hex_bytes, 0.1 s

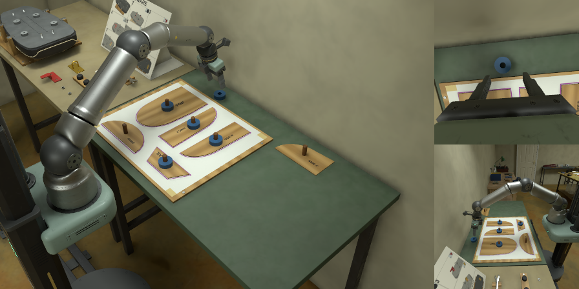R -33 1027 1569, 18 97 15, 65 0 -76, 68. Base. Camera 1119, -2 65 76, 100 3 0

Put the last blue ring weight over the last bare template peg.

8147EA894800800800620800800800
